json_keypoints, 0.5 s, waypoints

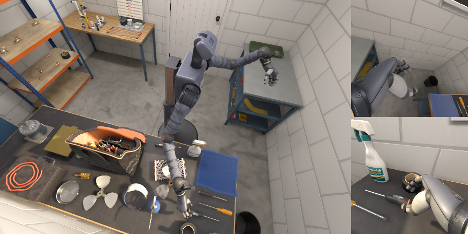R 300 -777 83, 60 -7 -80, 7 -99 14, 45, tips 15 17 125, 23 77 125, 6 77 125, -10 40 66, -22 39 60. L 586 129 539, 8 -76 -65, -93 -28 22, 49, tips 15 -15 124, 21 -79 125, 4 -79 126, -12 -80 122, -27 -82 109. Base. Camera 149 -833 1250, -13 53 -84, 95 32 5
{"right": {"points": [227.9, -769.1, 178.6, 297.5, -745.0, 78.4, 302.3, -809.5, 87.4], "thumb": [15.3, 16.5, 124.6], "index": [23.3, 76.7, 125.5], "middle": [6.1, 77.1, 125.4], "ring": [-10.0, 40.4, 66.2], "little": [-21.7, 39.1, 59.9]}, "left": {"points": [576.2, 220.1, 616.0, 553.3, 119.2, 546.0, 618.0, 138.7, 531.0], "thumb": [15.1, -14.9, 124.0], "index": [21.0, -79.1, 125.1], "middle": [4.1, -79.3, 125.6], "ring": [-12.4, -79.8, 121.6], "little": [-27.3, -82.2, 109.2]}, "base": [0.0, 0.0, 0.000]}

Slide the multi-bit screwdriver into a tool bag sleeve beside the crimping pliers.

{"right": {"points": [251.9, -776.1, 119.2, 321.7, -753.1, 19.1, 325.8, -816.5, 27.9], "thumb": [15.2, 17.4, 124.6], "index": [23.3, 76.0, 125.5], "middle": [6.1, 76.3, 125.4], "ring": [-10.0, 40.5, 66.2], "little": [-21.4, 39.1, 60.0]}, "left": {"points": [576.6, 219.9, 615.9, 553.6, 119.1, 545.9, 618.4, 138.6, 530.8], "thumb": [15.2, -14.6, 124.0], "index": [20.9, -79.6, 124.9], "middle": [4.1, -79.3, 125.7], "ring": [-12.5, -79.4, 121.6], "little": [-27.2, -82.1, 109.2]}}
